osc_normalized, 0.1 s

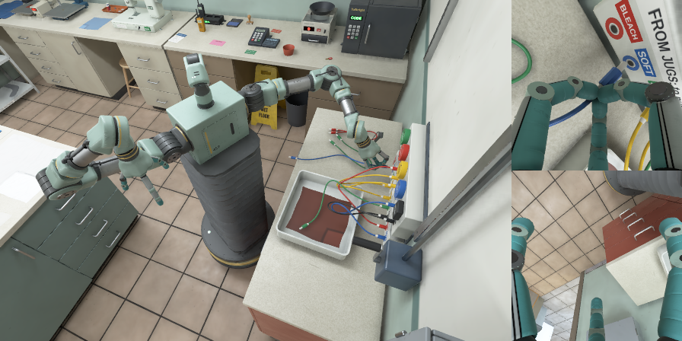R 218 -344 441, 0 0 -100, 57 82 0, 142, tips 0 -82 147, 71 41 147, -71 41 147. L 560 522 105, 54 28 -80, 71 36 61, 1, tips 0 10 131, 8 -2 135, -8 0 134. Base. Camera 852 -349 1132, -51 33 -79, 63 77 -8

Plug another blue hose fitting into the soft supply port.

[0.000, 0.000, 0.000, 0.000, 0.000, 0.000, -1.00, 0.000, 0.000, 0.000, 0.000, 0.000, 0.000, 0.000, 0.000, 0.000, 0.013, -0.007, -0.001, -0.002, 0.002, -0.017, 1.00, 0.000, 0.000, 0.000, 0.000, 0.000, 0.000, 0.000, 0.000, 0.000, 0.000, 0.000, 0.000]
